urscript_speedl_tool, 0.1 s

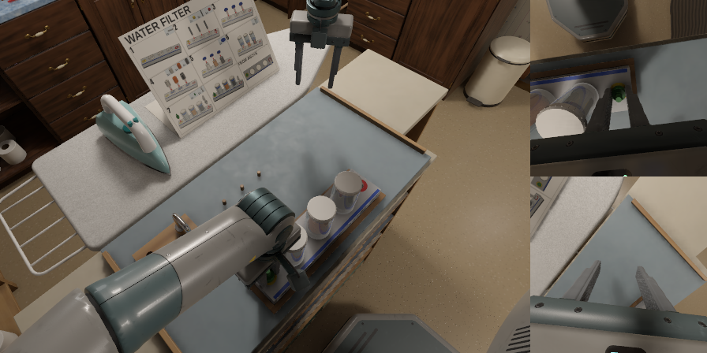R 106 560 658, 0 100 0, 98 0 -20, 70. L -17 676 205, 0 100 0, -71 0 -70, 25. Base. Camera 738, -3 83 55, 100 3 0

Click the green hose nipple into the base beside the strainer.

speedl(in_tool([0.000, 0.000, 0.000, 0.00, 0.00, 0.00]), a=5) # right
rq_move(116) # right
speedl(in_tool([-0.003, 0.001, -0.046, 0.00, 0.00, 0.00]), a=5) # left
rq_move(232) # left
set_base([0.000, 0.000, 0.00])
